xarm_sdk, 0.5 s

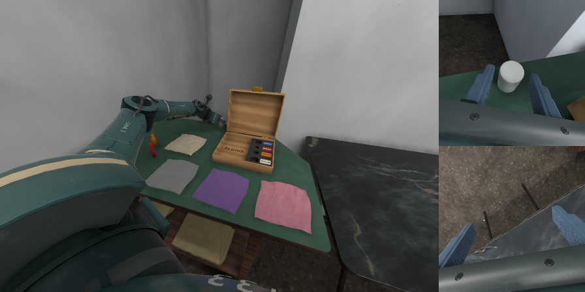R 378 -401 181, 0 0 -100, 0 100 0, 110. L 678 564 42, 81 -3 -58, -3 -100 0, 49. Base. Head 41 35. Camera 96 58 412, 61 54 -58, 66 -75 0
right.set_servo_cartesian([378.2, -401.3, 180.6, 180.0, 0.0, -180.0])
right.set_gripper_position(850)
left.set_servo_cartesian([678.0, 563.8, 42.3, 179.9, -54.2, -1.9])
left.set_gripper_position(381)
base.move(0.0, 0.0, 0.0)
head.move(41.3, 35.5)

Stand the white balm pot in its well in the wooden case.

right.set_servo_cartesian([377.9, -401.4, 180.7, 180.0, 0.0, -180.0])
left.set_servo_cartesian([690.1, 564.0, 34.5, 180.0, -54.4, -1.8])
base.move(0.0, -0.1, 0.0)
